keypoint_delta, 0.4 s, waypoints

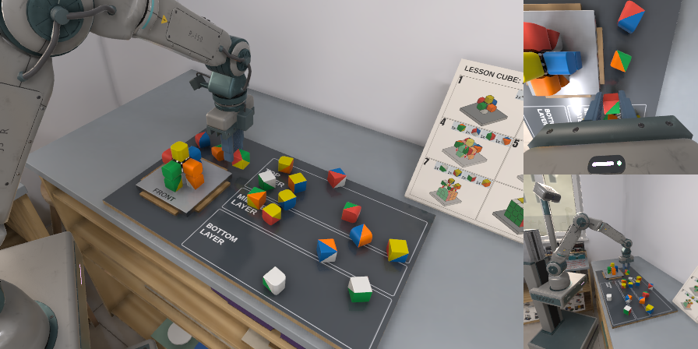R -60 504 668, 1 100 1, 50 -1 87, 29. Camera 1351, 0 65 76, 100 -1 0

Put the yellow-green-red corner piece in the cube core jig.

R493412477506499536495500464
